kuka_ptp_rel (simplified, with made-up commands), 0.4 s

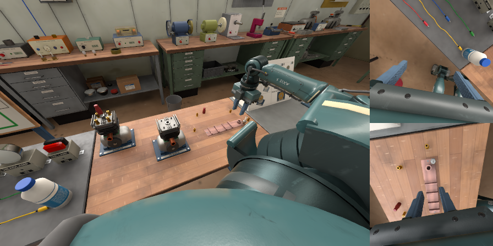R joints 123 108 -118 104 -98 95 -79, 289 -559 113, 1 0 -100, -98 22 -1, 36. L joints 121 76 -103 106 -77 104 -137, 391 391 259, -1 0 -100, 21 -98 0, 110. Torso joints 264. Base. Head -40 45. Camera 92 -52 499, 54 -46 -71, -64 -77 0

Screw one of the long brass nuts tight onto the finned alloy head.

R: PTP_REL {A1 -1.24, A2 0.47, A3 -1.05, A4 -16.42, A5 -0.52, A6 -4.67, A7 -38.07}
R: GRIP(25.3)
L: PTP_REL {A1 0.11, A2 -0.10, A3 0.09, A4 -0.14, A5 0.11, A6 0.19, A7 -0.01}
SET_torso({t1 -1.5})
